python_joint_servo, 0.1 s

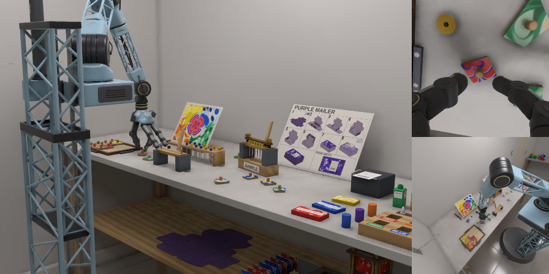R joints -57 57 -21 115 61 20 60, 488 358 56, -1 0 -100, 27 -96 0, 32, tips 0 -29 176, 30 124 157, 0 26 178, -30 124 157. Torso joints 680. Camera -823 -1824 583, 61 77 -19, 79 -62 0
arm.servo_j([-1.003, 0.992, -0.361, 2.009, 1.072, 0.350, 1.055])
arm.gripper.move(0.032)
arm.move_thumb(0.000, -0.029, 0.176)
arm.move_index(0.030, 0.124, 0.157)
arm.move_middle(0.000, 0.026, 0.178)
arm.move_ring(-0.030, 0.124, 0.157)
torso.move(0.680)

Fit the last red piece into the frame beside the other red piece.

arm.servo_j([-1.000, 0.994, -0.359, 2.008, 1.073, 0.348, 1.053])
arm.gripper.move(0.030)
arm.move_thumb(0.000, -0.027, 0.176)
arm.move_index(0.030, 0.124, 0.158)
arm.move_middle(0.000, 0.025, 0.178)
arm.move_ring(-0.030, 0.124, 0.158)
